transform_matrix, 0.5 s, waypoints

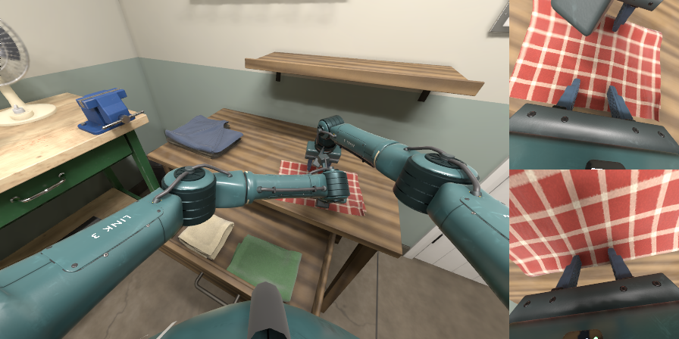R 690 -209 782, 25 -6 -97, 21 98 0, 50. L 545 -184 788, 60 -14 -79, -22 -97 1, 51. Base. Head 3 40. Camera 114 4 1251, 76 4 -64, 5 -100 0
right matrix: -0.945 0.215 0.247 0.690 0.207 0.977 -0.058 -0.209 -0.254 -0.004 -0.967 0.782; gripper: 0.050
left matrix: 0.771 -0.223 0.596 0.545 -0.172 -0.975 -0.142 -0.184 0.613 0.006 -0.790 0.788; gripper: 0.051
base: 0.000 0.000 0.000
head: 0.052 0.700

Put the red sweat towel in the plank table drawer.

right matrix: -0.945 0.215 0.247 0.690 0.207 0.977 -0.058 -0.208 -0.254 -0.004 -0.967 0.778
left matrix: 0.771 -0.222 0.597 0.546 -0.172 -0.975 -0.140 -0.185 0.613 0.005 -0.790 0.784
